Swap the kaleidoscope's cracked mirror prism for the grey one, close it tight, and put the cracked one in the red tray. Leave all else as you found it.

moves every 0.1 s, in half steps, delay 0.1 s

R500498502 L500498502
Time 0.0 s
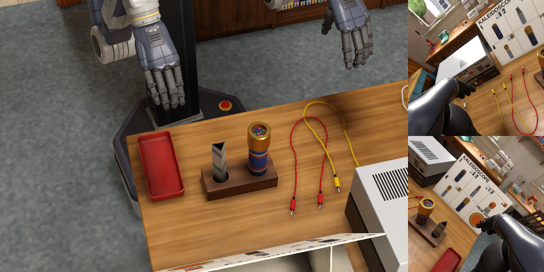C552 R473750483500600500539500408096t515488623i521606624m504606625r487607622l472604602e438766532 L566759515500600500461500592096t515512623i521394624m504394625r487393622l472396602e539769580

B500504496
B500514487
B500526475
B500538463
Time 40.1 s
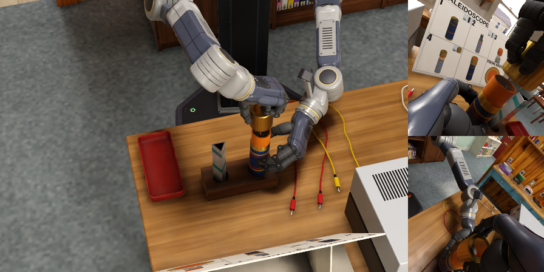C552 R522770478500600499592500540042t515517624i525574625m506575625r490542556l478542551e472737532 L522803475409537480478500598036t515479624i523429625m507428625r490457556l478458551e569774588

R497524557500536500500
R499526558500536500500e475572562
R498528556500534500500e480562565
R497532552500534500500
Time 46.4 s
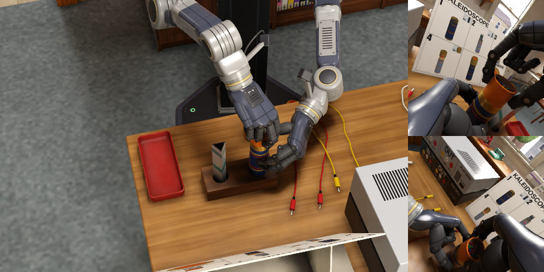C552 R522784474500600500562500422037t515519625i524572626m507571626r490540566l479539560e470763556 L522803475410537479478500598036t515479624i525430625m506428625r490457556l478458551e569774588

Rt503535488i498482495m499483493
Ri498483495m499485494r500500497l501500497
R499488502t503535488i498481495m500483494r500500497l501501498
R499472502l501501498
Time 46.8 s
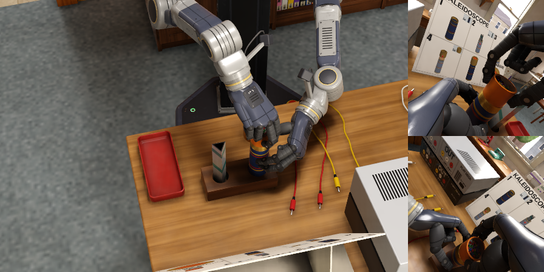C552 R522784474500600500562500422034t515521624i524571625m506569625r490540563l479539557e470763556 L522803475410537480478500598036t515479624i525430625m506428625r490457556l478458551e569774588

R499458504r500500497l500500498
R500452506
R492462515r500501497l500500498
R479486528
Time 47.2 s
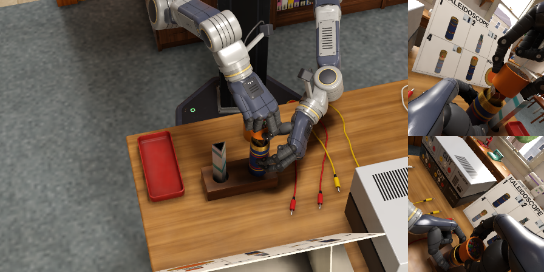C552 R521776475500600500562500422034t515521624i524570625m507570625r490540560l479540554e470762554 L522803475410537480478500598036t515479624i525430625m506428625r490457556l478458551e569774588

R466514542
R457538555t504535488r500501498l500501498
R453556562
R453564562
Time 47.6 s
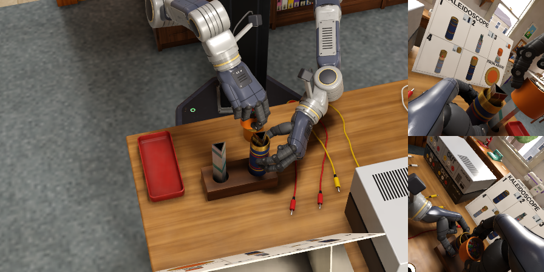C552 R514779483500600500562500422034t515521624i524570625m507570625r490541557l479540552e467767562 L522803475410537480478500598036t515479624i525430625m506428625r490457556l478458551e569774588

R455570557t505535488r499502499l500501500
R460578550
R468584542
R474590534
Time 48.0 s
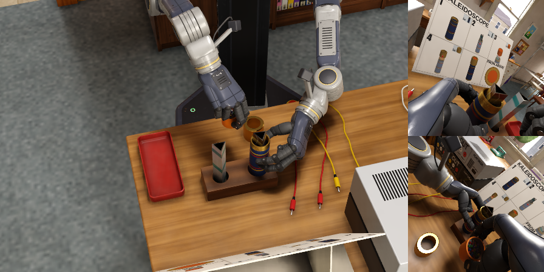C552 R504795496500600500562500422034t515521624i524570625m507569625r490543556l478542551e465774582 L522803475410537480478500598036t515479624i525430625m506428625r490457556l478458551e569774588

R480590526
R488586518
R494570510
R499548504
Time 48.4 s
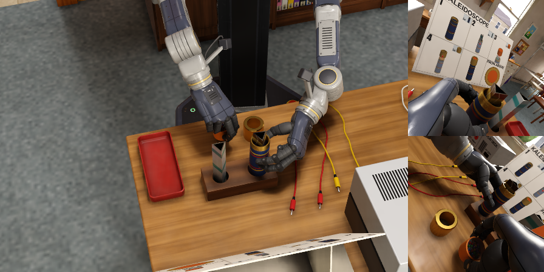C552 R500815501500600500562500422034t516521624i524570625m507569625r490543556l478542551e466776594 L522803475410537480478500598036t515479624i525430625m506428625r490457556l478458551e569774588

R501526502
hold
hold
R501502504500498500500t502527492i498486496m499488496
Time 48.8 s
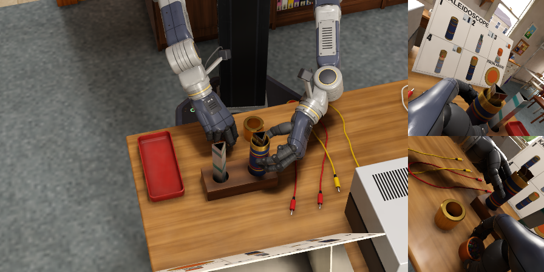C552 R500821501500600500562500422034t516521624i524570625m507569625r490543556l478542551e466776596 L522803475410537480478500598036t515479624i525430625m506428625r490457556l478458551e569774588

Rt501509498i499495499m500496499
R501500502t500499500i500501500m500501500
R501498502t500498500i500502500m500502500
R501482502t500497500i500503500m500503500
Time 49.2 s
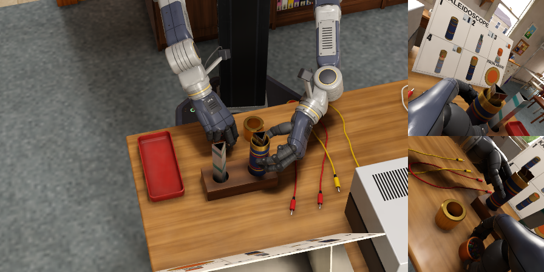C552 R500822502500600500563499422036t516519624i524571625m507570625r489543556l478542551e466776596 L522803475410537480478500598036t515479624i525430625m506428625r490457556l478458551e569774588

R501460502500502500500t500497500i500504500m500504500
R502434499500508500500t500493500i500508500m500509500r500498504l501498503
R505414497500512500500t500495500i500506500r500499503l500499503
R511404489500514500500t499497500r500498507l501498505
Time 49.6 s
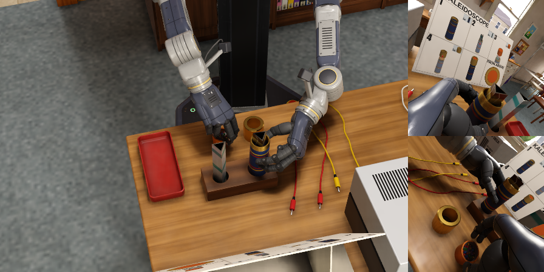C552 R500813502500600500561500421046t516515624i524577626m507576625r490542557l478541552e466776595 L522803475410537480478500598036t515479624i525430625m506428625r490457556l478458551e569774588

R517402479501518502500t499500500r500500504l500499503
R525408470501520502500r500500504l500500502
R533414462500518500500t500501500r500500502l500500502
R543422451500518500500r500500502e504476406
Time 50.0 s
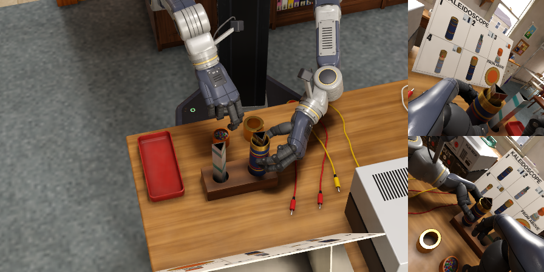C552 R504792497500600500550500413053t515512624i524580626m507581625r490541563l478540556e465775584 L522803475410537480478500598036t515479624i525430625m506428625r490457556l478458551e569774588

R547432444500518500500r500500502
R550444439500518500500l501500501
R552458440499520498500r500499501l501500501
R543482451499520498500
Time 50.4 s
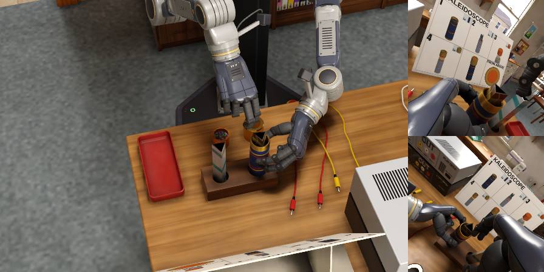C552 R514777484499600500537500407053t515513624i524580626m507581625r490541565l478539558e468768563 L522803475410537480478500598036t515479624i525430625m506428625r490457556l478458551e569775588

R530506465498518501500l500500501
R518532481498514501500
R510548491498510501500
R504550499500506500500
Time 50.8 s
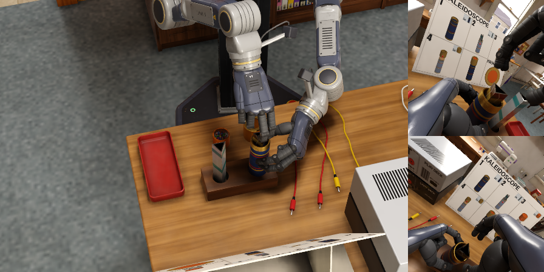C552 R521778476500600500524500403053t515513624i524580626m507581625r490540566l478539559e473763556 L522803475410537480478500598036t516479624i525430625m506428625r490457556l478458551e569775588

R501538502
R499520502
hold
hold
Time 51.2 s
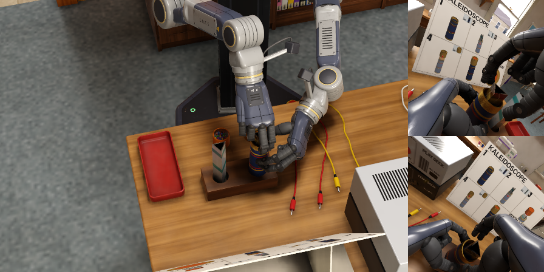C552 R522787475499600501521501402053t515513624i524580626m507581625r490540566l478539560e473765559 L522803475410537480478500598036t516479624i525430625m506428625r490457556l478458551e569775588

hold
Rt500509500i500491500m500491500
Rt500512500i500488500m500488500
Rt500512500i500487500m500488500
Rt500510500i500487500m500487500
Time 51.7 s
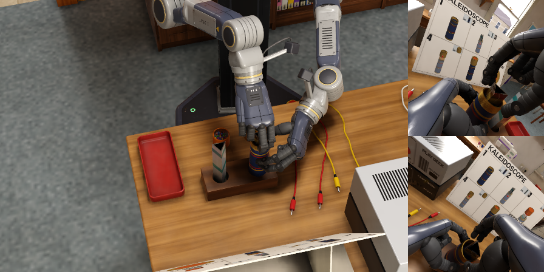C552 R522787475500600500521500402038t515520624i524573626m507573626r490540566l478539560e473765559 L522803475410537480478500598036t516479624i525430625m506428625r490457556l478458551e569775588

Rt500510500i500488500m500487500
Rt500510500i499493500m499494500
Rt500500499i499498499
Rt501505498i499496498m499497498r500500499l501500499
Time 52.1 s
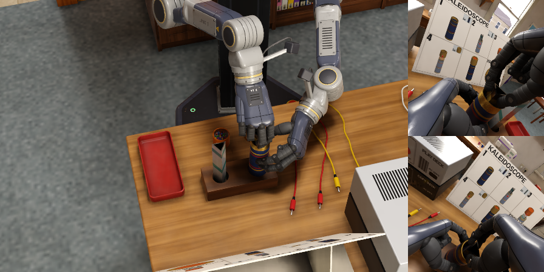C552 R522787475500600500521500402015t515531625i524560626m507561626r490540566l478539560e473765559 L522803475410537480478500598035t515479624i525430625m506428625r490457556l478458551e569775588

Rt501511496i499493497m500493497r500500497l501500497
Rm500494497
R501488502t501512497i498492498m500494498r500500497l501500497
R501468502r500500497l501500498
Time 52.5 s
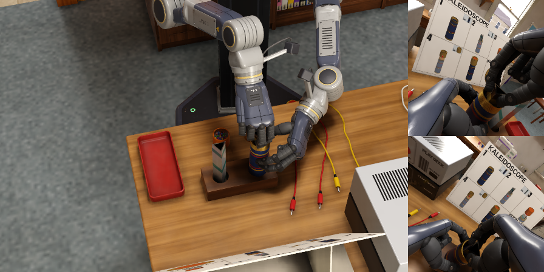C552 R522787475500600500521500402012t515532624i524559625m506559625r490540564l479540558e473765559 L522803475410537480478500598035t515479624i525430625m506428625r490457556l478458551e569775588

R501442502m500494498l500500498
R499420502t501512496r500500497l500500498
R499406502t501513496i499492497m500493497l500500498
R501402502500500500500t501515495i498491497r500501497l500501498
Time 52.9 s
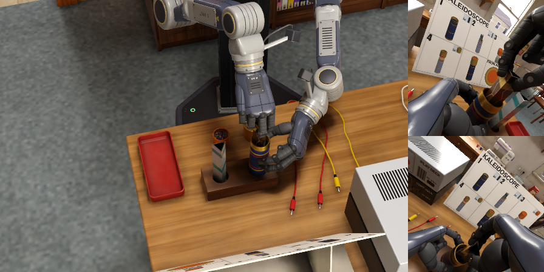C552 R522775475500600500521500402012t515532624i524559626m506559625r490540560l479540555e474762555 L522803475410537479478500598035t516479624i525430625m506428625r490457556l478458551e569775588

R501404502t502517494i498490496m500492496l500501498
R501406502500496500500t502518494m500491496r500501498
R497416505498486501500r500501499l500501499
R490434509495474503500r500501499l500501499
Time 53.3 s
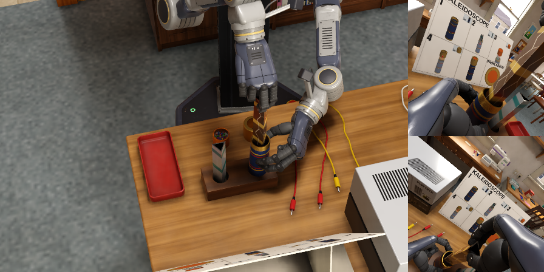C552 R522754475500600500523500403011t515532624i524558625m506559625r490541557l478541552e478754545 L522803475410537479478500598035t516479624i525430625m506428625r490457556l478458551e569775588

R481454513493466504500 Lt503465488i497518495
R474470517493464504500
R466486521495464503500r500501499
R459498525495464503500
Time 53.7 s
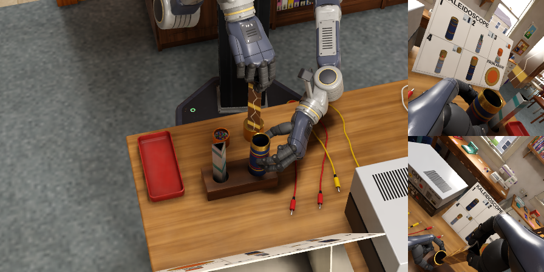C552 R518743477498600494545496411011t515532624i524558625m506559625r490542557l478542551e475751542 L522803475410537480478500598035t515479624i524430625m506428625r490457556l478458551e569775588

R452508529493464504500
R447518533495464503500
R442526532495464503500
R441528526493464504500
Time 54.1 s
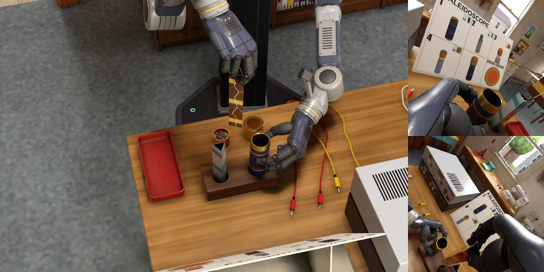C552 R508745483497599489568494427011t515532624i524558625m506559625r490542556l478542551e467756546 L522803475410537480478500598035t515479624i524430625m506428625r490457556l478458551e569775588

R440530522495462503500
R438530517495462503500
R439530510493464504500
R439530504493464504500
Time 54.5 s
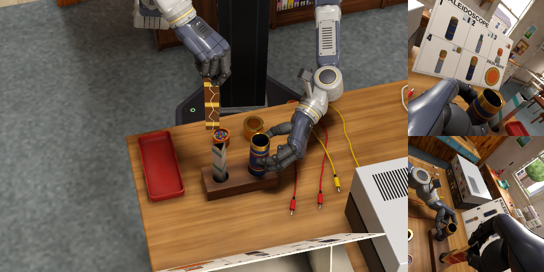C552 R494752487499599483586493450011t515532624i524558625m506559625r490542556l478542551e459761553 L522803475410537480478500598035t515479624i524430625m506428625r490457556l478458551e569775588

R437530498495464503500
R436528492495464503500
R437530490493464506500
R441532487493464506500
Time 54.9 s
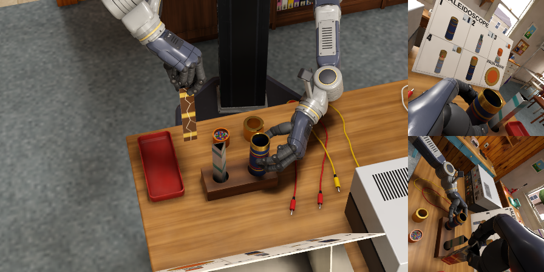C552 R480759486502598478597493476011t515532624i524558625m506559625r490542556l478542551e453761556 L522803475410537480478500598035t515479624i524430625m506428625r490457556l478458551e569775588

R447536487493462504500
R453540488493462504500
R461546492493464506500
R469552494493464504500
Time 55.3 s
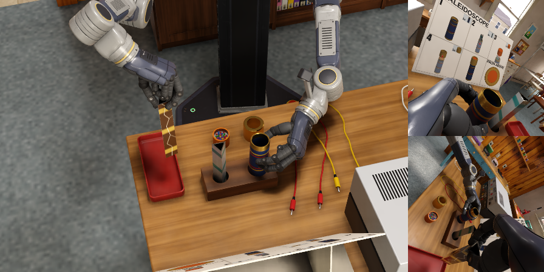C552 R468767483506596474600496505011t515532624i524558625m506559625r490542556l478542551e447758554 L522803475410537480478500598035t515479624i524430625m506428625r490457556l478458551e569775588

R478550496493468504500
R489546499495472503500
R496532501497482503500
R501512502497492503500
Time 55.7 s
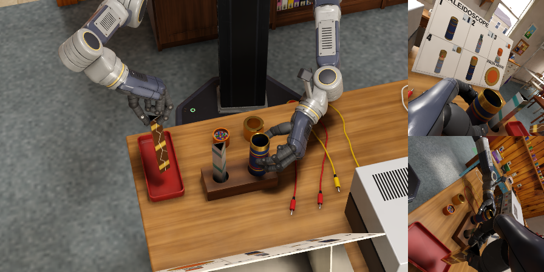C552 R463779481510595472595499530011t515532624i524558625m506559625r490542556l478542551e444757553 L522803475410537480478500598035t515479624i524430625m506428625r490457556l478458551e569775588

hold
hold
hold
hold
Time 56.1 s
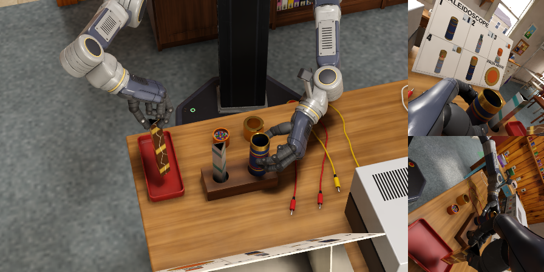C552 R462781481510595471594500533011t515532624i524558625m506559625r490542556l478542551e444757553 L522803475410537480478500598035t515479624i524430625m506428625r490457556l478458551e569775588

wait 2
R503498503
hold
Rt503518494i498491497m499490495r499501500
hold
R501508502498500499500
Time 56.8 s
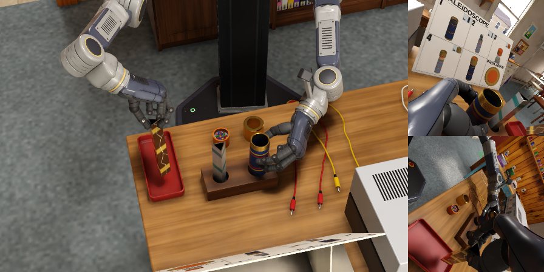C552 R463781481510595471594500533011t516533624i524558625m506558625r490543556l478542551e444757553 L522803475410537480478500598035t515479624i524430625m506428625r490457556l478458551e569775588

R501528502495500497500
R500542506491500496500
R499546511487500497500
R496542522482500494500
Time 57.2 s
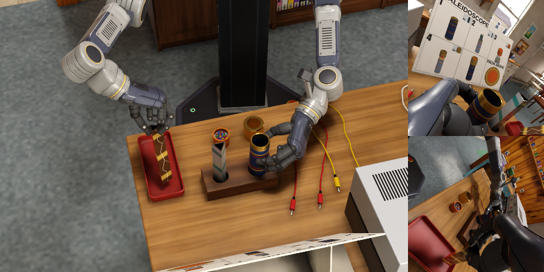C552 R462788481512593466594500533010t516533624i524558625m506558625r489543556l478542551e445760556 L522803475410537480478500598035t515479624i524430625m506428625r490457556l478458551e569775588

R491534537473500491500
R490528546466500488500
R488530549466500488500t501517494i497489496m500492496 Lt502465488m500519493
R489534544468500490500
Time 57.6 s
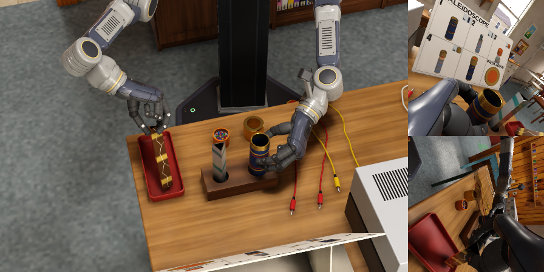C552 R460795489519582447594500533010t517533624i524559626m505557625r489543556l478542551e449768571 L522803475410537480478500598035t515479624i524430625m506428625r490457556l478458551e569775588

R490540540473500491500
R493546535482500494500
R494550531493500498500
R496552522
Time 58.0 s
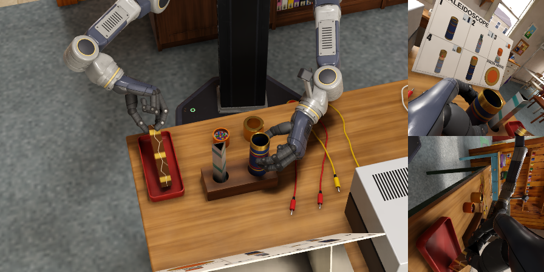C552 R458804497523570433594500533010t517533624i524559626m505557624r489543556l478542551e456774585 L522803475410537480478500598035t515479624i524430625m507428625r490457556l478458551e569774588

R497554513t499517494m501493498
R498554507
R499548502t496518494m501496500
R501532502m501498501
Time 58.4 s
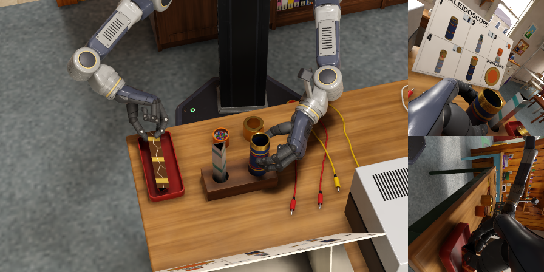C552 R457816499524570432594500533012t520531624i525561626m505555622r489543556l478542551e457775587 L522803475410537480478500598035t515479624i524430625m507428625r490457556l478458551e569774588

R501514502
Rt493520493m501501503
hold
hold
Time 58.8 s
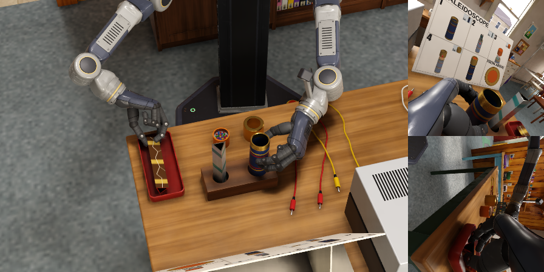C552 R457819499523570432594500533013t520530625i525561626m505554621r489543556l478542551e457775587 L522803475410537480478500598035t515479624i524430625m507428625r490457556l478458551e569774588

R502500499t496510497i498493498m500501502
R502500499502498499500t501500500i500499500m500499500
Rt500498500i500501500m500501500
R501494502502500501500t500497500i500502500m500503501
R499478504t499497500i499504500m500505501
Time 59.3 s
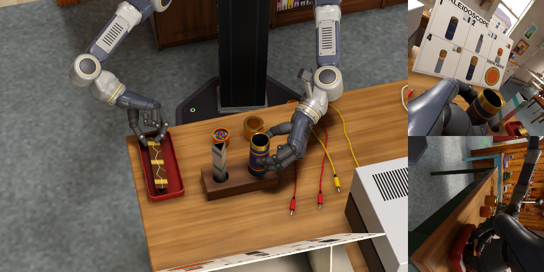C552 R457819499524570433594500534015t521528625i526563627m505554621r489543556l478542551e457774587 L522803475410537480478500598035t515479624i524430625m507428625r490457556l478458551e569774588

R500464508502502499500t498493500i500510499m500512502r500499502l500499501 Lt504465488
R500454508505512497500t497489500i499514499m501517503r500500504l500500503
R504450507509520494500t496491500i499510499m501515503r500498506l500499503
R509454504512526493500t496496499i499504499m501510502r500499503l501498505
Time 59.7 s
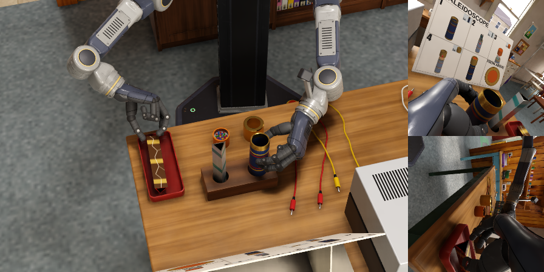C552 R457812500522572434596499530033t519521625i525573626m505566623r490542558l478541552e458775588 L522803475410537480478500598035t515479624i524430625m507428625r490457556l478458551e569775588

R515458496514530492500r501497504l501498504
R520460490514532492500r501498503l500500503
R524462487514532492500r500499503l501500502
R526466487514532492500
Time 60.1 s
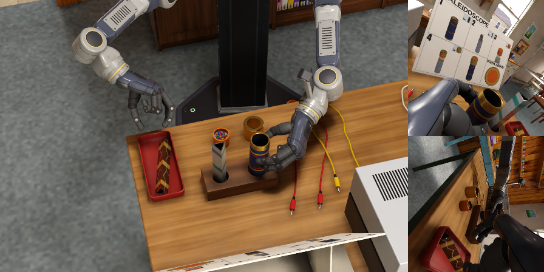C552 R460803499511578438599491507044t515517624i524576625m506575625r490539563l478539557e461775591 L522803475410537480478500598035t515479624i524430625m507428625r490457556l478458551e569774588

R529468484514532490500r500501501l501500501
R530470482516532490500r500501501l500500501
R532472479516532491500
R535472476514532492500
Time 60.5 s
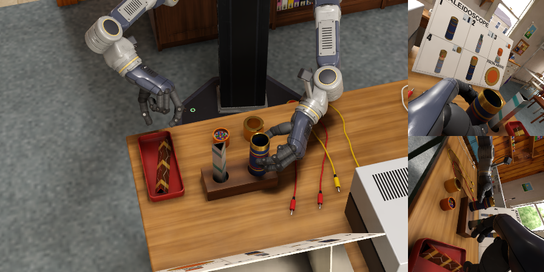C552 R465796496503585447597485481044t515517624i524576625m506576625r490540565l479539559e463776593 L522803475410537480478500598035t515479624i524430625m507428625r490457556l478458551e569774588

R537474476514532492500
R536476474514532492500
R538476471514532490500
R538476471514532490500
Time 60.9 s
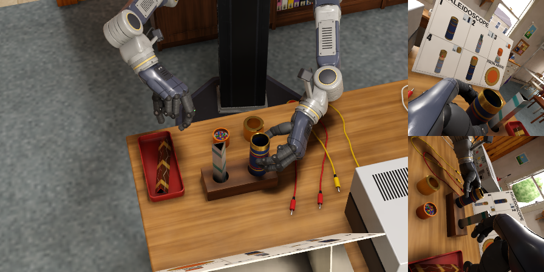C552 R473791490496590458588483456044t515517624i524576625m506576625r490540566l479539559e462775590 L522803475410537480478500598035t515479624i524430625m507428625r490457556l478458551e569774588

R540478471514532492500
R540478471514532492500
R540478471516532490500e488490456
R538478471516532490500
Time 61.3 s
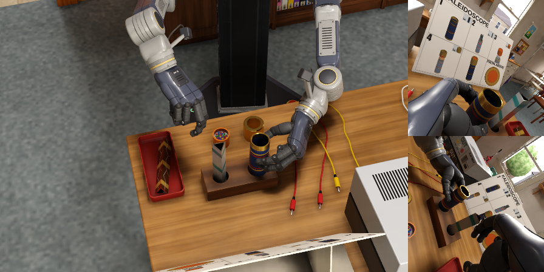C552 R481786483493595470573485434044t515517624i524576625m506576625r490540566l479539559e461774583 L522803475410537480478500598035t515479624i524430625m507428625r490457556l478458551e569774588

R538480471514532492500
R538482473514532492500
R536482474514532490500
R536482472514532490500
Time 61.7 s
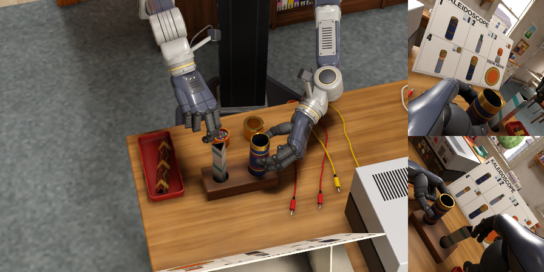C552 R490782477494598484554490416044t515517624i524576625m506576625r490540566l479539559e460771572 L522803475410537480478500598035t515479624i524430625m507428625r490457556l478458551e569775588

R534486472516532491500
R529492478514530492500
R523502484512526493500
R512518493507516496500
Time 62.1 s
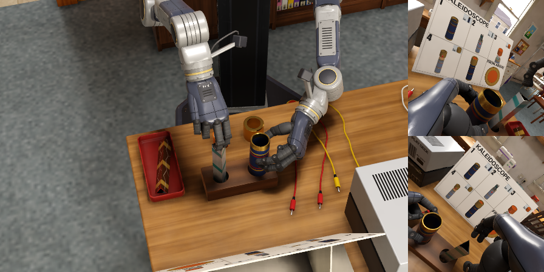C552 R498780471498600496531497405044t515517624i524576625m506576625r490540566l479539559e464766561 L522803475410537480478500598035t515479624i524430625m507428625r490457556l478458551e569775588

R504534499
R501540502
R499534502
R499518502
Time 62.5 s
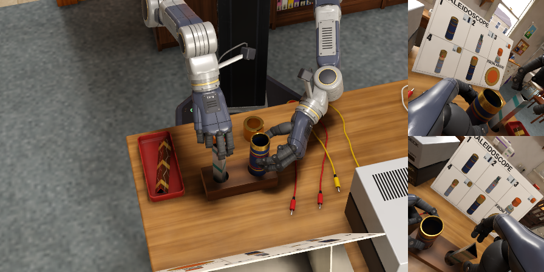C552 R499786470500600500525500403044t515517624i524576625m506576625r490540566l479539559e465766561 L522803475410537480478500598035t515479624i524430625m507428625r490457556l478458551e569775588

R501506502
hold
hold
Rt500504500i500496500m500496500
Rt500512500i500488500m500488500
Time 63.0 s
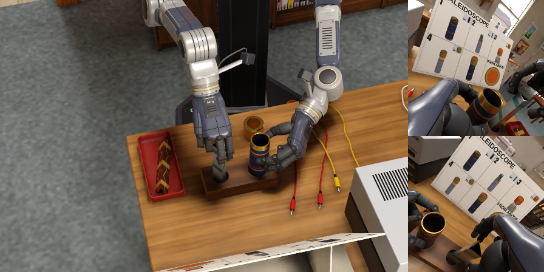C552 R499789470499600500525500403044t515517624i524576625m506576625r490540566l479539559e465767562 L522803475410537480478500598035t515479624i524430625m507428625r490457556l478458551e569775588

hold
Rt500510500i500488500m500488500
Rt500509500i500492500m500495500
Rt500508500m500495500
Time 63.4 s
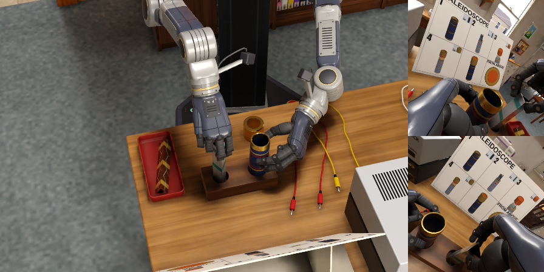C552 R499789470500600500525500403020t515529624i524564625m506563625r490540566l479539559e465767562 L522803475410537480478500598035t515479624i524430625m507428625r490457556l478458551e569775588

R501496502t500498500i499499500m500499500
R501482502t500504498i499496499m500495498r500500499l500500499
R501466502t501512495i498493497m500492496r500500497l500500497
R501448504t502518494i498491497m500491496l501500497
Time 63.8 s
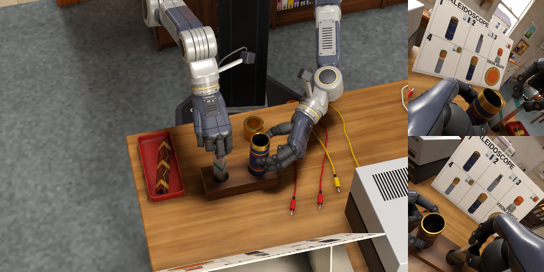C552 R499788470500600500525500403015t515531624i524560626m506560626r490540566l479539559e465767561 L522803475410537480478500598035t515479624i524430625m507428625r490457556l478458551e569775588

R501434504498502499500r500500497 Lt505465488i498517495m498519492
R503420505491502498500t502517494i499491497m499490496r500500497l501501498
R508410508487500497500l501501498
R519410516484498496500i498490497r500500497l500500498
